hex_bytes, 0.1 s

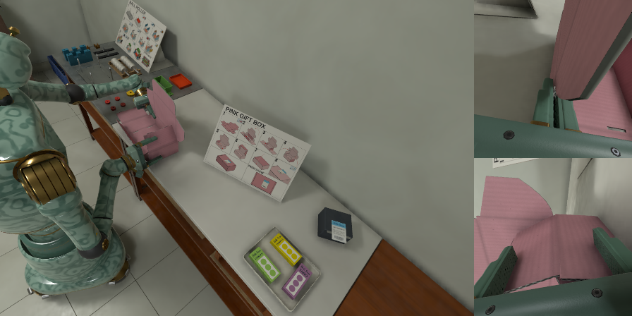R -214 895 748, 72 2 69, 19 96 -22, 95. L -270 918 984, 61 35 -71, -77 1 -64, 3. Base. Camera 981, 13 76 63, 99 -17 0

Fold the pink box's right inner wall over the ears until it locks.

8017FC8988008008002257F67FC80977B809838FFF800800800
